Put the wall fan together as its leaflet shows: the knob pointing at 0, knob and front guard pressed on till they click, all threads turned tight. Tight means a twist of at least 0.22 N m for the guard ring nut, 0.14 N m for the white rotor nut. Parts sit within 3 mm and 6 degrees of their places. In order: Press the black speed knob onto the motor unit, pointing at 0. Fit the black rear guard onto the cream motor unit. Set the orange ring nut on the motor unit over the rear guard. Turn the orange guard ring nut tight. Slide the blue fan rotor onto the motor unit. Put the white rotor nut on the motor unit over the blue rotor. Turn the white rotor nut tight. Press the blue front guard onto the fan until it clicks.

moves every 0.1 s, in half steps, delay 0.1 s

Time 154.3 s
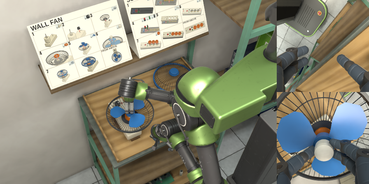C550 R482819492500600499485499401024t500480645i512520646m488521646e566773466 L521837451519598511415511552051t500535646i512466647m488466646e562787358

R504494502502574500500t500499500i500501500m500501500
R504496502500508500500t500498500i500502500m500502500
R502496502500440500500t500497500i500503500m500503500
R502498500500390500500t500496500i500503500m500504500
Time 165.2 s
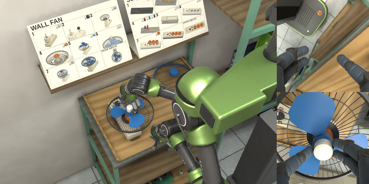C550 R481819492501600499582499443032t500475645i512524646m488524646e577783468 L521837451519598510415511552051t500535646i512466647m488466646e562787358

Rt500504500m500496500
Rt500505500i500500501m500495500
Rt500501500i500498500m500499500
Rt500505498i500494498m500495498
Rt500510496i500490496m500491497
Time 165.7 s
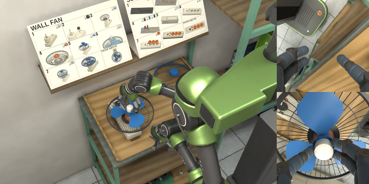C550 R481819492500600500589500454027t500478646i512523647m488521647e579785469 L521837451519598511415511552051t500535646i512466647m488466646e562787358

Ri500491497m500492498
hold
R504498500500524500500m500493498
R504498500500568500500
R504498500500610500500
R504498500500632500500
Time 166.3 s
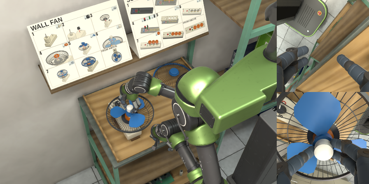C550 R481819492501600499582499442024t500479645i512521646m488520646e578784469 L521837451519598510415511552051t500535646i512466647m488466646e562787358

R504498500502638500500
R504498498502640500500
R504498498502640500500
R504498498500640500500t500510497i500492498m500493498
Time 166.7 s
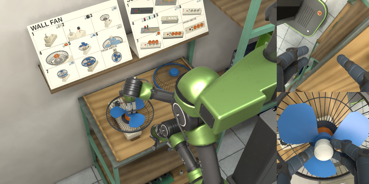C550 R482819492500600499515499401024t500479645i512521646m488520646e569776466 L521837451519598510415511552051t500535646i512466647m488466646e561787358

R504496500500614498500t500505499i500496499m500496499
R504496500502570498500t500501500i500500501m500500501
R504496500502506500500t500498500i500501500m500502500
R502496500502438502500t500497500i500503500m500503500
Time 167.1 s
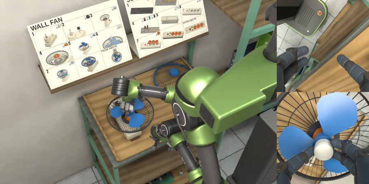C550 R482819492500600499448500414025t500479645i512522647m488520647e558763468 L521837451519598510415511552051t500535646i512466647m488466646e561787358

R502498500500390502500t500496499i500504499m500504499
R502498500500366500500t500494500i500506500m500507500
R502498500502362500500i500504500
R502498498502360500500
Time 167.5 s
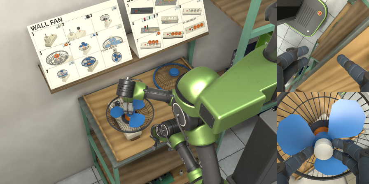C550 R482819492500600499495499400034t500474645i512526647m488525646e566773466 L521837451519598511415511552051t500535646i512466647m488466646e561787357

R502498498502360500500t500502500i500497499m500497499
R502498498502360502500t500507499i500493499m500493499
R502498500502386502500t500504500i500495500m500495500
R502498502502430502500t500504501i500496501m500496501
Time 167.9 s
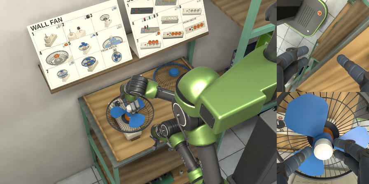C550 R481819492501600500571499429034t500474645i512525646m488525646e576783468 L521837451519598511415511552051t500535646i512466647m488466646e562787358

R502498500500496502500t500503501i500500501m500496501
R504498500500562500500t500504500i500501500m500495500
R504500500498610500500t500505500m500500499
R504498500500634500500t500503499i500496499m500497499
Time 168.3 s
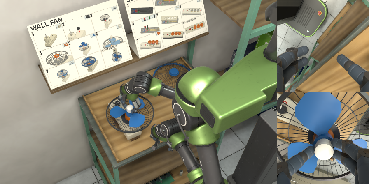C550 R481819492500600500582500442027t500478646i512523647m488521647e578784468 L521837451519598510415511552051t500535646i512466647m488466646e562787358

R504498500500640500500t500508497i500492498m500494498
R506498500502640500500t500513495i500488497m500489497
R506498500502640500500t500514495i500489497m500489497
R506496498502640500500t500514495
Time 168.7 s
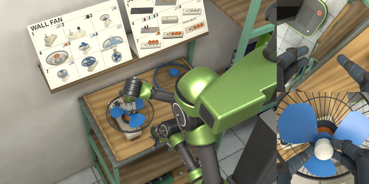C550 R481819492500600499515499401024t500479645i512521646m488520646e569776466 L521837451519598510415511552051t500535646i512466647m488466646e561787358

R506496498502614500500t500507498i500495499m500495499
R506496498502570500500t500499500i500501500m500501500
R504496498500504500500t500498500i500502500m500502500
R504498498500438500500t500497500i500503500m500503500
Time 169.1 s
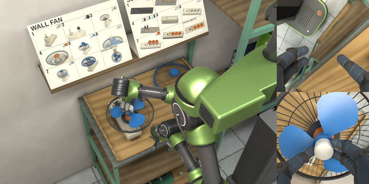C550 R482819492500600500448500414025t500479645i512522647m488520647e559763467 L521837451519598510415511552051t500535646i512466647m488466646e561787357

R502498500500390500500t500497500i500504500m500504500
R502498500500368500500t500494500i500506500m500507500
R502498500502362500500i500504500
R502498500502360500500
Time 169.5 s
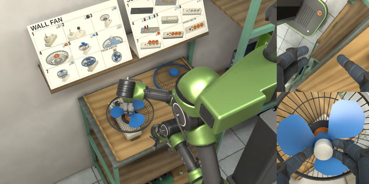C550 R482819492500600499495499400034t500474645i512526647m488524647e566773466 L521837451519598511415511552051t500535646i512466647m488466646e561787357

R502498500502360500500t500502500i500497500m500499500
R500498500502360502500
R500498500502386502500t500505500i500495500m500495500
R502498500502430502500t500505500i500495500m500495500
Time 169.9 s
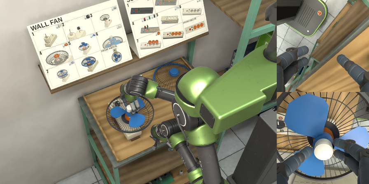C550 R481819492501600500571499429036t500473645i512526647m488527647e576783468 L521837451519598510415511552051t500535646i512466647m488466646e562787358

Rt500505500i500495500m500495500
Rt500505500i500495500m500495500
Rt500505500i500500499m500495500
Rt500502499i500497499m500498499
